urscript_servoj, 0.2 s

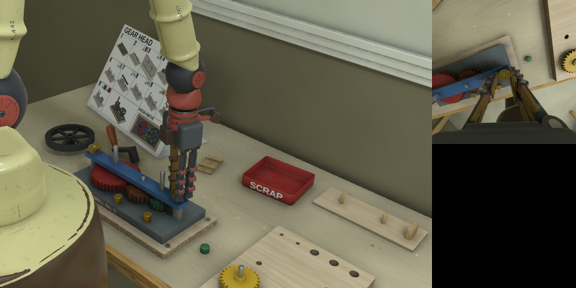R joints 11 11 43 108 0 19 -167, 446 -79 127, 0 0 -100, -41 -91 0, 29. Torso joints 382. Base. Camera -412 -665 823, 76 44 -48, 54 -84 8
servoj([0.1917, 0.1851, 0.7432, 1.8796, 0.0060, 0.3320, -2.9219])
rq_move(198)
set_torso([0.382])
set_base([0.000, 0.000, 0.0000])

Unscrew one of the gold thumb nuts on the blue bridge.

servoj([0.1935, 0.1832, 0.7431, 1.8807, 0.0044, 0.3336, -2.5988])
rq_move(169)
set_base([0.000, 0.000, 0.0001])
